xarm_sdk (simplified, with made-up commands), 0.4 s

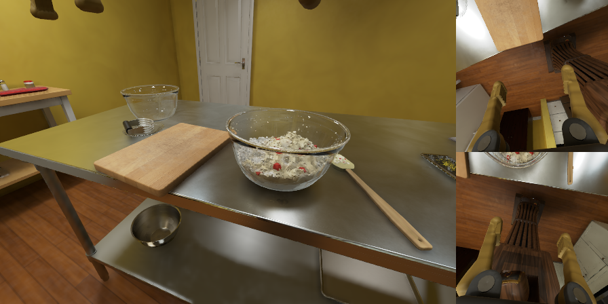R 365 14 325, 0 0 -100, 0 -100 0, 100. L 354 388 339, 0 -1 -100, 0 -100 1, 100. Camera 172 42 284, 78 41 -47, 46 -89 -1
right.set_servo_cartesian([364.5, 13.7, 324.5, 179.9, 0.0, 0.0])
right.set_gripper_position(850)
left.set_servo_cartesian([353.7, 388.1, 338.8, 179.7, 0.0, 0.0])
left.set_gripper_position(850)

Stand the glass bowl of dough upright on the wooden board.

right.set_servo_cartesian([377.6, 10.7, 314.6, 181.7, -2.8, 0.5])
right.set_gripper_position(497)
left.set_servo_cartesian([364.9, 378.6, 327.6, 178.6, -2.6, 1.0])
left.set_gripper_position(505)
